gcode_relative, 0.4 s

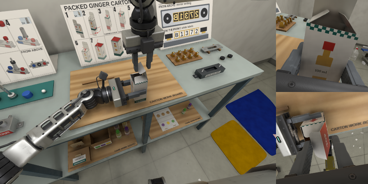R 443 -79 183, 0 -1 -100, 17 -99 1, 36. L 441 -73 82, 17 -99 0, -99 -17 0, 55. Base. Head -9 51. Camera 115 -12 452, 62 -10 -78, -16 -99 0

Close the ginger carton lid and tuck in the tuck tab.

T1 G91 G1 X1.2 Y0.5 Z-34.5
T2 G91 G1 X0.0 Y0.0 Z0.0 A0.0 B0.0 C0.0 S45.1
